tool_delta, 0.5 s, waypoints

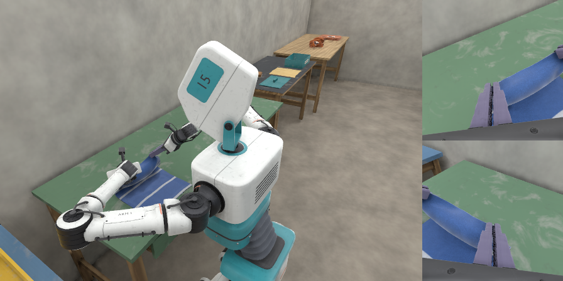R -315 743 1083, -78 61 15, 20 0 98, 4. L -426 743 926, -40 61 68, 86 -1 51, 4. Base. Camera 1681, -1 52 85, 100 2 0

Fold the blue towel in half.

R500500500500500500499 L500500500500500500499 B399500500
